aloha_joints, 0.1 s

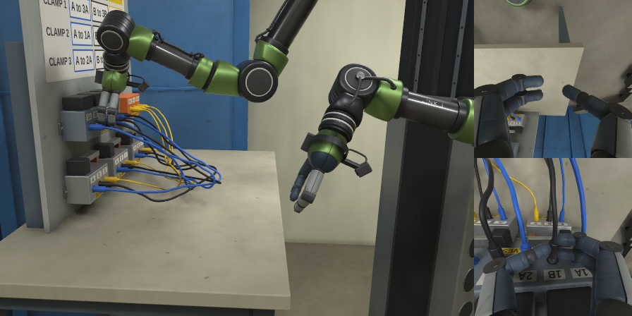R joints 20 24 91 -37 -106 -93, 579 -456 220, 20 1 -98, 43 90 10, 6, tips 0 -11 128, 12 13 131, -12 12 131. L joints -40 -19 123 -39 -81 -86, 389 47 133, 28 -27 -92, 68 73 0, 26, tips 0 22 130, 12 -21 130, -12 -21 130. Torso joints 770. Base. Camera 871 589 405, -53 -81 -25, -84 54 1
[-0.700, -0.328, 2.138, -0.684, -1.415, -1.505, 0.20, 0.000, 0.022, 0.130, 0.012, -0.021, 0.130, -0.012, -0.021, 0.130, 0.344, 0.419, 1.593, -0.646, -1.851, -1.628, 0.05, 0.000, -0.011, 0.128, 0.012, 0.013, 0.131, -0.012, 0.012, 0.131, 0.770, 0.000, 0.000, 0.000]

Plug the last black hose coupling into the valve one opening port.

[-0.699, -0.327, 2.137, -0.684, -1.415, -1.506, 0.21, 0.000, 0.022, 0.130, 0.012, -0.021, 0.130, -0.012, -0.021, 0.130, 0.346, 0.430, 1.580, -0.646, -1.848, -1.626, 0.00, 0.000, -0.003, 0.123, 0.012, 0.006, 0.127, -0.012, 0.005, 0.127, 0.770, 0.000, 0.000, 0.000]
